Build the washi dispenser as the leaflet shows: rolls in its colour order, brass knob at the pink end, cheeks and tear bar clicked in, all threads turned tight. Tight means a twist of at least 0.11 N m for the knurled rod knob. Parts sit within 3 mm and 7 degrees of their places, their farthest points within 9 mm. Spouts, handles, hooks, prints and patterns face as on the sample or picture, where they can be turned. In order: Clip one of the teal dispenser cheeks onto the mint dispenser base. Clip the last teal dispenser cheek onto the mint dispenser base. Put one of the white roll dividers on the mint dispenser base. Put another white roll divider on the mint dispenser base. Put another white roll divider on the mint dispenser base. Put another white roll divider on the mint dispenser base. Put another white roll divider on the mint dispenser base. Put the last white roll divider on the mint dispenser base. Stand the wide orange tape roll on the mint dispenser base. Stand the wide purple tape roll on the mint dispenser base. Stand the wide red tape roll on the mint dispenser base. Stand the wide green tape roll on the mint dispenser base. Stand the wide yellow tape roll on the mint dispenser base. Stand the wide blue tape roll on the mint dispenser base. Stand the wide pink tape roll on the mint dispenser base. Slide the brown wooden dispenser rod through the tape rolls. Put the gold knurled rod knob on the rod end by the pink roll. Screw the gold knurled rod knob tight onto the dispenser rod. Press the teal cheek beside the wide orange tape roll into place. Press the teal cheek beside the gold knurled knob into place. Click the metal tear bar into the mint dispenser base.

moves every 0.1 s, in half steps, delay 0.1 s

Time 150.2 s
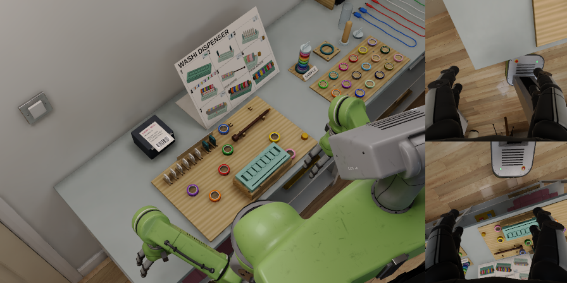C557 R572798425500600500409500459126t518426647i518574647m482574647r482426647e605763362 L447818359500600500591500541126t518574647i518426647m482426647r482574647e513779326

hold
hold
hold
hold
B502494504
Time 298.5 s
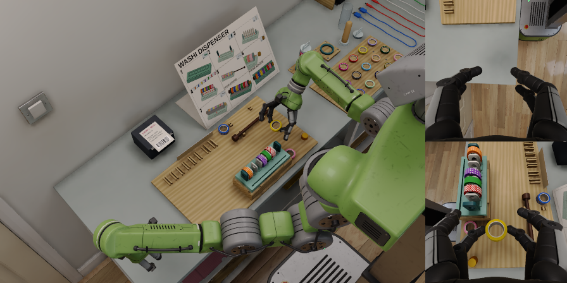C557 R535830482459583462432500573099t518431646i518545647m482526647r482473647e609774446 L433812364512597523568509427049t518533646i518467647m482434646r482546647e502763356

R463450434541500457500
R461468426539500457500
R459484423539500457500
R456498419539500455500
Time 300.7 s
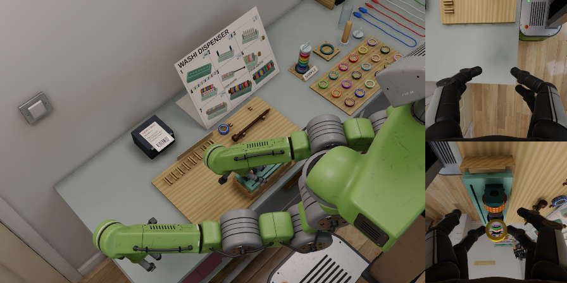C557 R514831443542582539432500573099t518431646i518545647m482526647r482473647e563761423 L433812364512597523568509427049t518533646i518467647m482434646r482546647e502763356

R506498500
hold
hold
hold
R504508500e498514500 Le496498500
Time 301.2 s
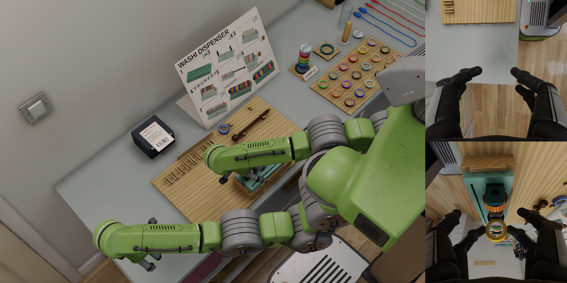C557 R515831443542582539432500573099t518431646i518545647m482526647r482473647e564761423 L433813364512597523568509427049t518533646i518467647m482434646r482546647e502763356

R504518500
R504524500
R502524500
R504524500
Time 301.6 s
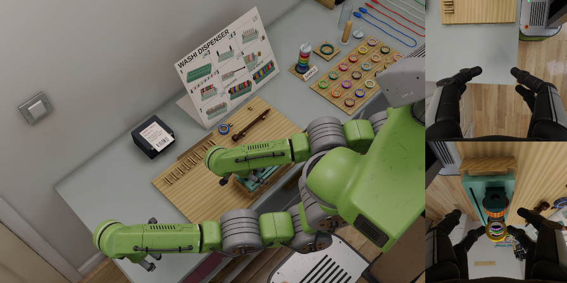C557 R515834443542582539432500573099t518431646i518545647m482526647r482473647e564764423 L433812364512597523568509427049t518533646i518467647m482434646r482546647e502763356

R504524500
R504522500
R504518500
hold
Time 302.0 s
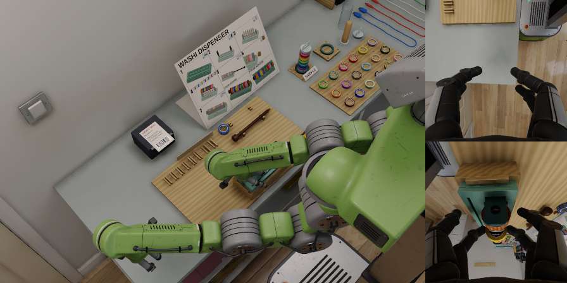C557 R515840443542582539432500573099t518431646i518545647m482526647r482473647e563766423 L433813364512597523568509427049t518533646i518467647m482434646r482546647e502763356

R502502500
hold
hold
Rm500506500r500494500
Rm500509500r500491500
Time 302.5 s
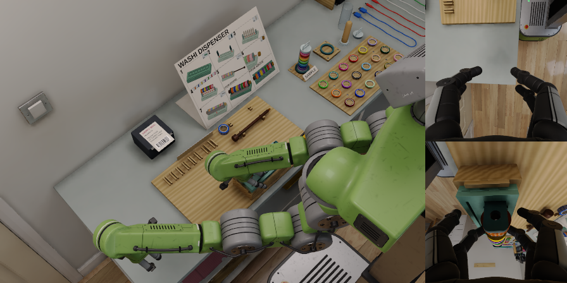C557 R515841443542582539432500573099t518431646i518545647m482526647r482473647e563767423 L433813364512597523568509427049t518533646i518467647m482434646r482546647e502763356

Rm500509500r500491500
Rr500495500
Rm500500499r500500499
Rm500498500r500502500
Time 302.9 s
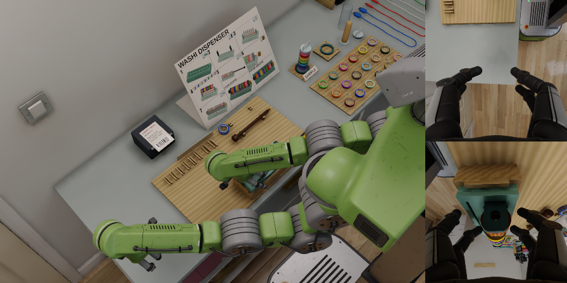C557 R515841443542582539432500573099t518431646i518545647m482535647r482465647e563767423 L433813364512597523568509427049t518533646i518467647m482434646r482546647e502763356

Rr500502500
hold
Rm500499500
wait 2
R504480500e502498500
R502460502498500502500e510500503
R499446512493500509500e523502512
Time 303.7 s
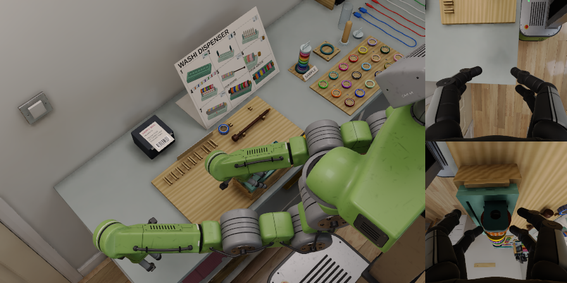C557 R515840443542582539432500573099t518431646i518545647m482533647r482467647e563767423 L433813364512597523568509427049t518533646i518467647m482434646r482546647e502763356

R494444528485502519500
R482454553474504532500
R473470576467506540500
R466490588463506545500
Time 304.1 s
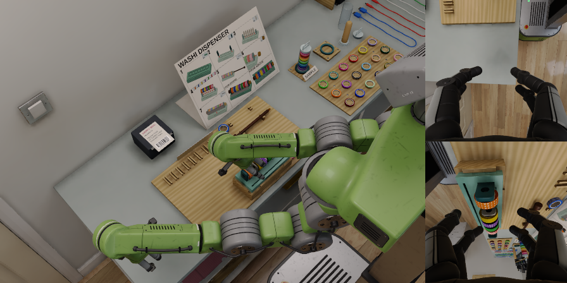C557 R512830448530591530433498574099t518431646i518545647m482533647r482467647e571768428 L433813364512597523568509427049t518533646i518467647m482434646r482546647e502763356

R462504593461506547500
R462514593463506549500
R462520593463506549500
R462526591463506549500
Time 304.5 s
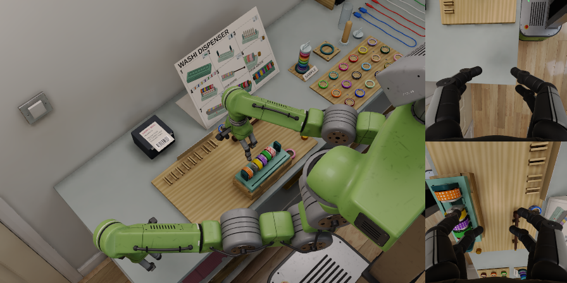C557 R503830466499600503437497578099t518431646i518545647m482533647r482467647e578773442 L433812364512597523568509427049t518533646i518467647m482434646r482546647e502763356

R462530591461506551500
R464536591461506551500e507526574 Le498498500
R466538587463506549500
R471542576467506544500
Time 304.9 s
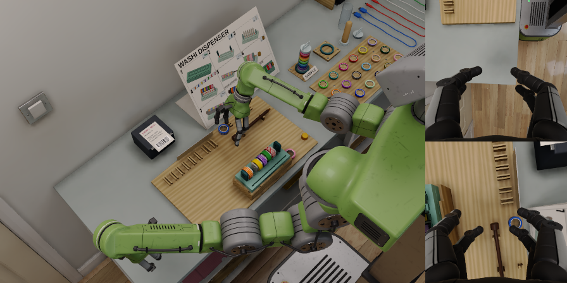C557 R494836484466591477441498581099t518431646i518545647m482533647r482467647e580777456 L433812364512597523568509427049t518533646i518467647m482434646r482546647e502762356

R474540564471506540500
R483538543478506530500
R492526525485504521500
R499514508493502511500
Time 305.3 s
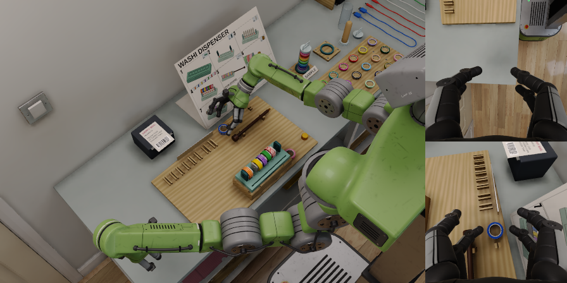C557 R488843498442572462444500583099t518431646i518545647m482533647r482467647e578777470 L433812364512597523568509427049t518533646i518467647m482434646r482546647e502762356

hold
hold
hold
hold
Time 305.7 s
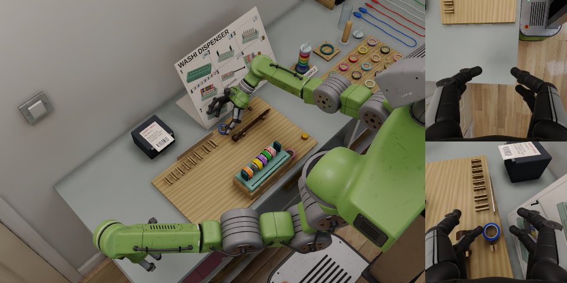C557 R487845499439568460445500584099t518431646i518545647m482533647r482467647e578777473 L433812364512597523568509427049t518533646i518467647m482434646r482546647e502762356

hold
hold
R502498498
hold
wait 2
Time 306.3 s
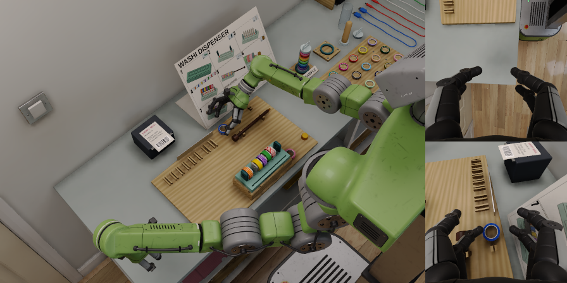C557 R487845499439568460445500584099t518431646i518545647m482533647r482467647e578777472 L433812364512597523568509427049t518533646i518467647m482434646r482546647e502762356

Rt500500502i500489500m500492501r500489500
hold
Rt500498501m500491500
Rt500494498m500492499
Rt500492497
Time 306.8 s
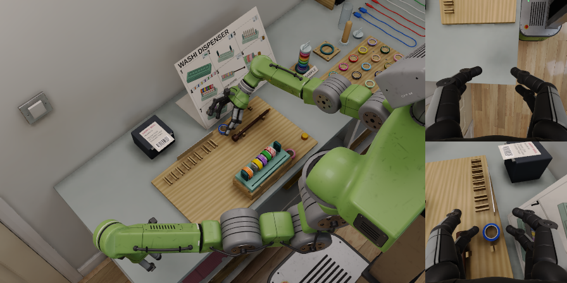C557 R487845499439568460445500584090t518430648i518536647m482525647r482457647e578777472 L433813364512597523568509427049t518533646i518467647m482434646r482546647e502762356

Rt500493498
Rt500495499
Rt500497499
Rt500499499
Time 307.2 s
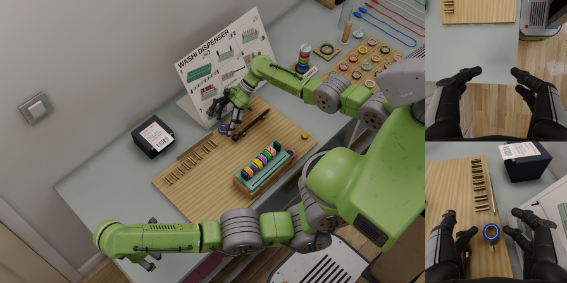C557 R487845499439568460445500584099t518420645i518535647m482520647r482456647e578777472 L433812364512597523568509427049t518533646i518467647m482434646r482546647e502762356

hold
hold
R504510500e489478511
R504524498
